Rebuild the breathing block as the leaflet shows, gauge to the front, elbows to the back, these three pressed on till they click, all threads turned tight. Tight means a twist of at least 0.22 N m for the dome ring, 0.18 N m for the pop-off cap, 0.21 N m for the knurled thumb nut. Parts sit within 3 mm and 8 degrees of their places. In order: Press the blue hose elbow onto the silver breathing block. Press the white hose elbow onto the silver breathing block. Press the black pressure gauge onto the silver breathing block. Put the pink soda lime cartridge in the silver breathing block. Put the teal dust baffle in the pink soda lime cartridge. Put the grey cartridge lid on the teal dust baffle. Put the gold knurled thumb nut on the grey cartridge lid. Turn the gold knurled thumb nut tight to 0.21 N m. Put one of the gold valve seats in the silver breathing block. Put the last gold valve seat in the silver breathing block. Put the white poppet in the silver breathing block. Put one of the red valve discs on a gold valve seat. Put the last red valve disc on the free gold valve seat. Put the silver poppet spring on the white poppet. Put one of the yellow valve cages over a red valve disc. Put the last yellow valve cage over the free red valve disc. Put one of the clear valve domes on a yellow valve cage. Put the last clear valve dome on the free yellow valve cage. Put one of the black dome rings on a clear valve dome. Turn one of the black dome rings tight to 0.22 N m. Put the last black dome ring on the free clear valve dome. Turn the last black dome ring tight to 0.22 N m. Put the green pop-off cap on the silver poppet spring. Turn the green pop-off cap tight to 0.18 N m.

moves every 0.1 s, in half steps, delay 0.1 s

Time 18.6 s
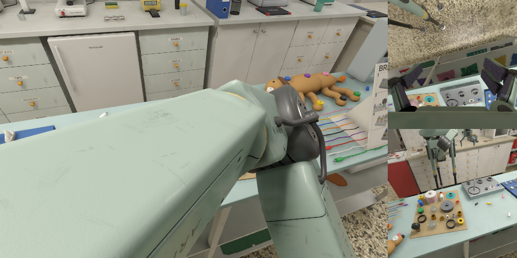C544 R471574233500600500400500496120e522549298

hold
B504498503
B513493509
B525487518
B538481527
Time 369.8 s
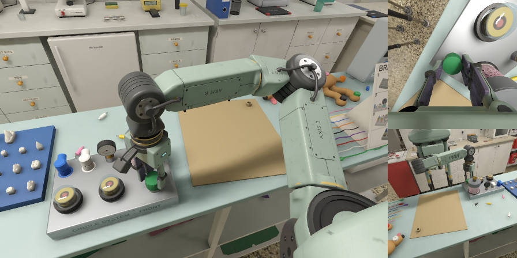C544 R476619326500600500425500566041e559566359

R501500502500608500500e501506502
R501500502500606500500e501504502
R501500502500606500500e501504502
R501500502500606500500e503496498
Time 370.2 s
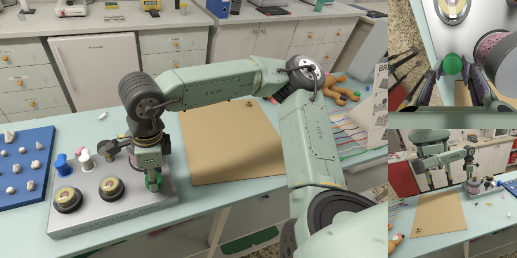C544 R476619326500600500492500600041e559566359

R503500501500606500500e502498499
R503500501500606500500e502498499
R503500501500604500500e499508503
R503500501500608500500e502500499
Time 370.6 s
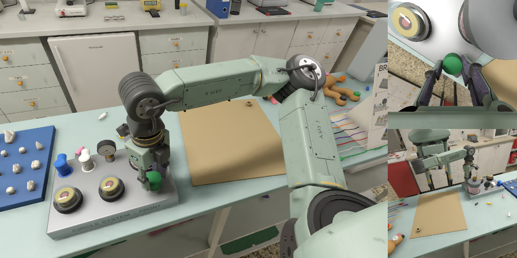C544 R476619326500600500563500578041e560566359

R503500501500606500500e500502500
R503500501500608500500e502492496
R502500499500604500500e500502500
R502500499500606500500e502492496
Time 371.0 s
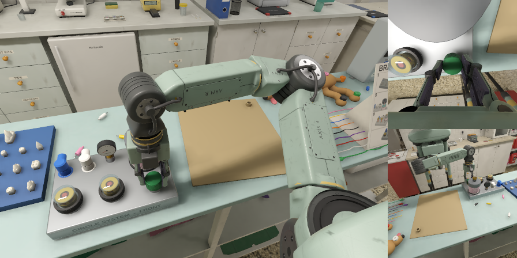C544 R476619326500600500599500511041e560566359

R502500499500602500500e507478492
R502500499500584500500e502492496
R502500499500560500500e499506503
R502500499500534500500
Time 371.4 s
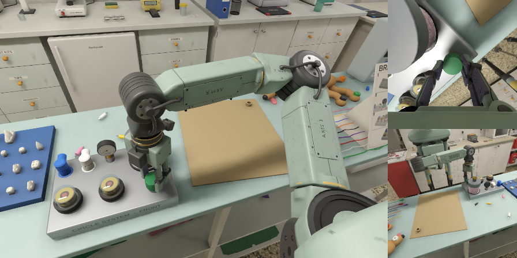C544 R476619326500600500583500444041e560564358

hold
hold
hold
R502500499500500500510
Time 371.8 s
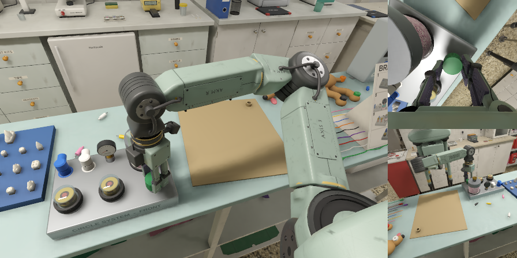C544 R476619326500600500573500432041e560564358

R502500499500500500509
hold
hold
R498500501500488500500
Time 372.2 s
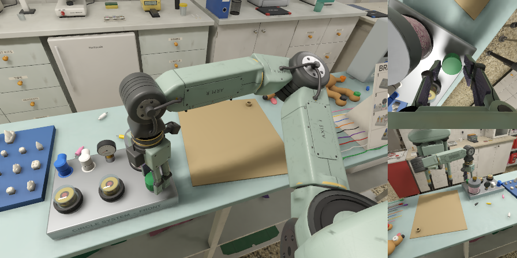C544 R476619326500600500573500432050e560564358

R500500500500466500500
R500500500500438500500
R500500500500412500500e487546517
R500500500500396500500
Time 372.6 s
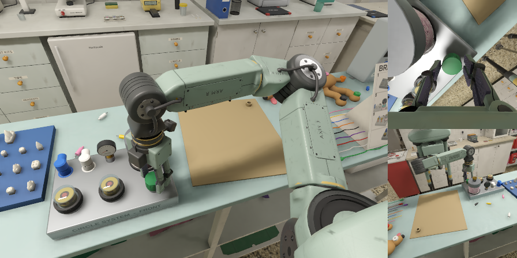C544 R476619326500600500587500451050e560567359

R500500500500390500500
R500500500500390500500e493514504
R500500500500390500500e497506502
R500500500502390499500e502494499
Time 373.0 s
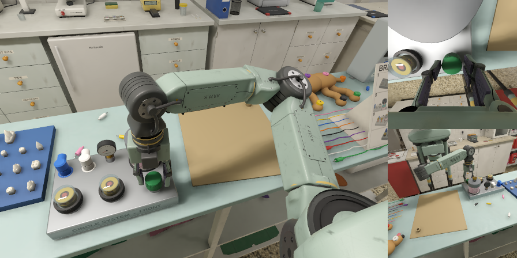C544 R476619326500600500597500525050e557575362

R500500500500390500500e498504501
R500500500500390500500e502496499
R500500500500390500500e498504501
R500500500500392500500e502494499
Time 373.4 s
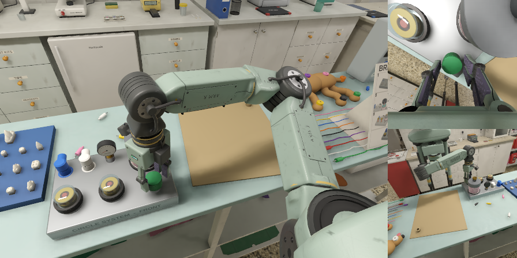C544 R476619326500600500549500587050e557575362

R500500500500390500500e498504501
R500500500500390500500e502494499
R500502500500388500500e498506501
R500500500500390500500e503494498
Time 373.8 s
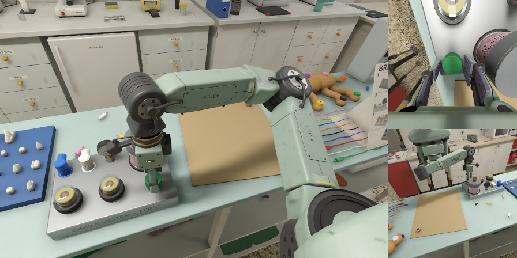C544 R476619326500600500473500596050e557575362

R500500500500392500500e498504501
R500498500500390500500e502494499
R500500500500390500500e501504502
R500500500500390500500e502496499
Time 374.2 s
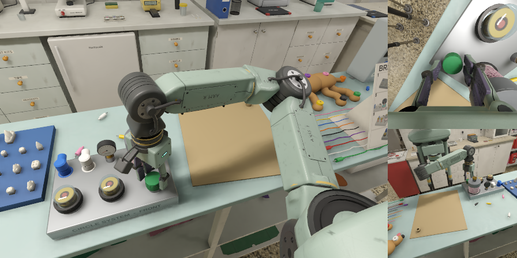C544 R476619326500600500412500548050e557575362

R500500500500388500500e498504501
R500500500500390500500e502496499
R500500500500390500500e498504501
R500500500500392500500e502496499
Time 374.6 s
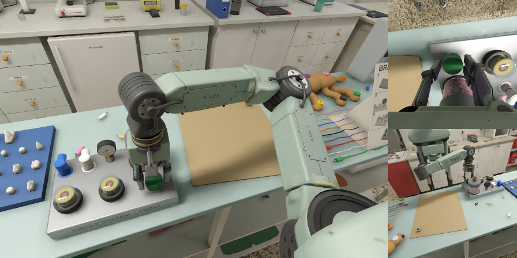C544 R476619326500600500405500469050e557575362

R500500500500390500500e498504501
R500500500500404500500e503492498
R500500500500422500500e502496499
R500500500500452500500
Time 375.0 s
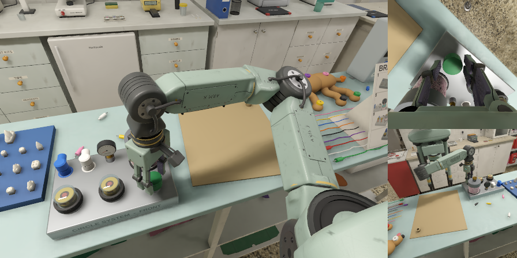C544 R476619326500600500452500412050e557575362

R500500500500478500500
R500500500500494500500
R500500500
R500500500500500500487
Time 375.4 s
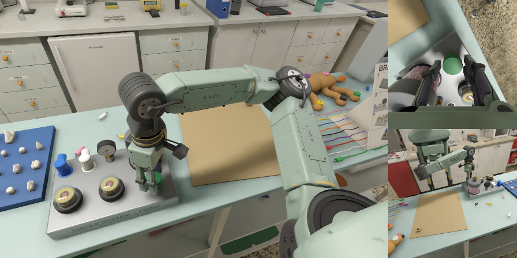C544 R476619326500600500473500404050e557575362

hold
hold
hold
hold
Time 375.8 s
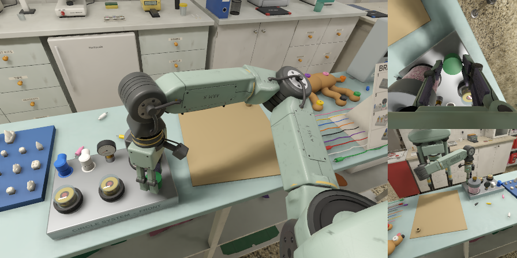C544 R476619326500600500473500404042e557575362

hold
R500500500500500500494
hold
R500500500500512500500
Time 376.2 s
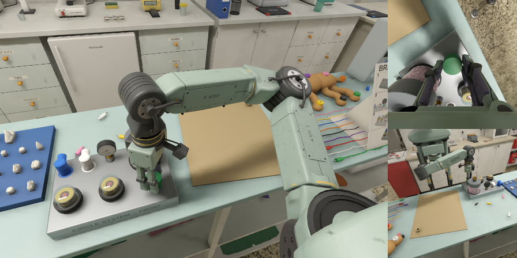C544 R476619326500600500473500404042e557575362

R500500500500534500500
R500500500500562500500
R500500500500588500500
R500500500500604500500e517448481
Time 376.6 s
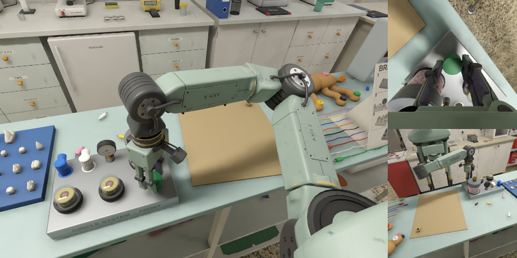C544 R476619326500600500451500413041e558572361

R500500500500610500500e509468488
R500500500500612500500e504486495
R501500502500610500500e499506503
R501500502500610500500e503496498
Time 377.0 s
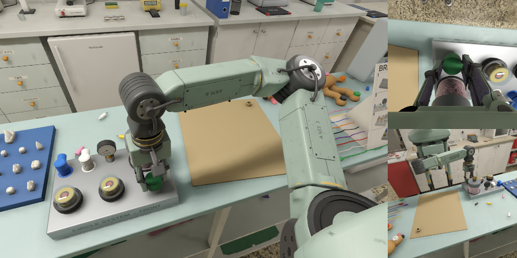C544 R476619325500600500404500471041e560566359

R501500502500610500500e500502500
R501500502500612500500e498504501
R501500502500610500500e498504501
R501500502500608500500e502498499
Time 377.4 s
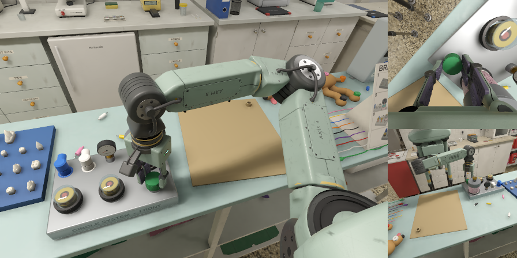C544 R476619325500600500413500550041e560566359

R501500502500610500500e502496499
R501500502500612500500e499506503
R503500501500610500500e502498499
R503500501499612498500e500502500
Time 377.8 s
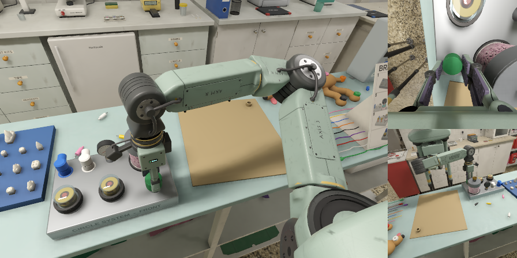C544 R476619325500600500474500596041e560566359

R503500501499610498500e502498499
R503500501500608500500e499506503
R503500501500612500500e502496499
R503500501499610498500e501502502
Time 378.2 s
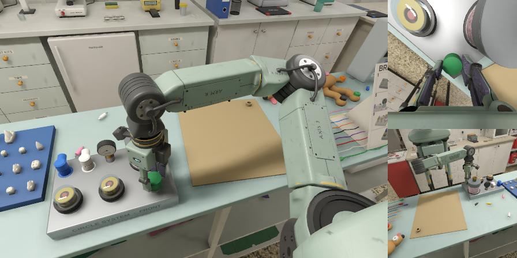C544 R476619326500600501551500586041e560566359

R503500501497610499500e503504501
R502500499498610501500e501506502
R502500499500612500500e500500500
R502500499500612500500e500500500
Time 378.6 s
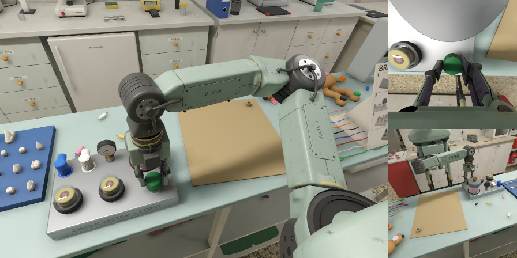C544 R476619326500600500597500523041e560566359

R502500499500610500500
R502500499500598500500e507480492
R502500499500576500500e503502501
R502500499500550500500
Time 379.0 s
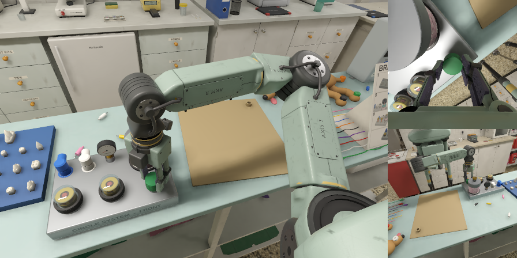C544 R476619326500600500586500449041e560563358

hold
hold
R502500499500500500500
hold
R502500499500500500510
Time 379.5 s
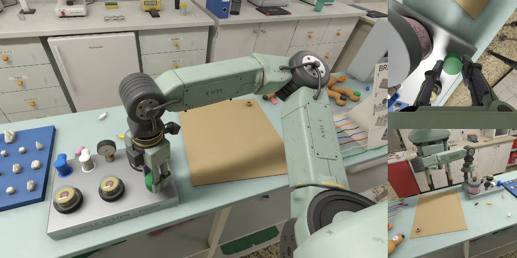C544 R476619326500600500572500431041e560563358

R502500499500500500508
hold
hold
R498500501500486500500
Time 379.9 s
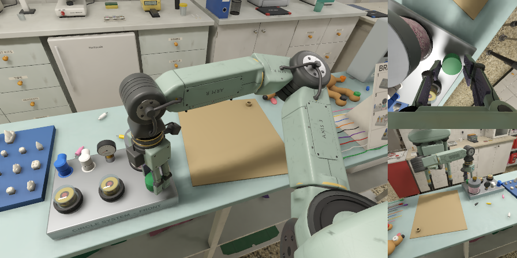C544 R476619326500600500572500431050e560563358

R498500501500466500500
R500500500500440500500e490536515
R500500500500412500500
R499500498500396500500
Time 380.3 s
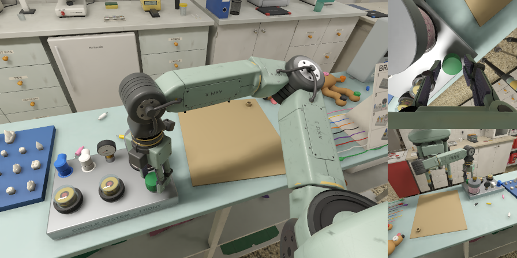C544 R476619326500600500590500457050e559567359

R500500500500392500500
R500500500500390500500e494518506
R500502500500388500500e497508502
R500500500500392500500e502496499
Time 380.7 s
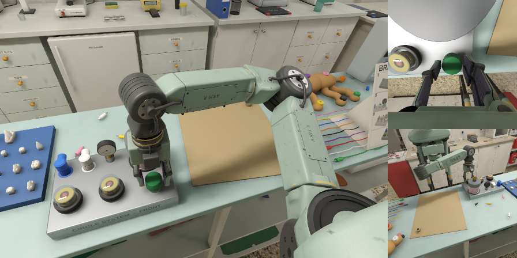C544 R476619326500600500594500534050e557575362

R500500500500390500500
R500500500500390500500e500500500
R500500500500390500500e498504501
R500500500500390500500e503492498
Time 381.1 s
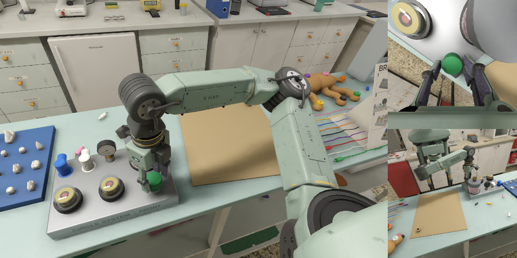C544 R476620326500600500542500591050e557576362

R500500500500388500500e500500500
R500500500500390500500e502496499
R500500500500390500500e497506502
R500500500500392500500e502496499
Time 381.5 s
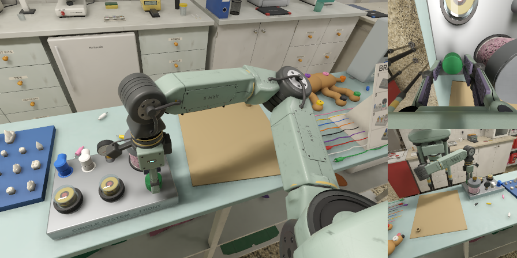C544 R476620326500600500464500593050e557575362

R500500500500390500500e500500500
R500500500500388500500e503492498
R500500500500388500500e501504502
R500500500500392500500e502496499
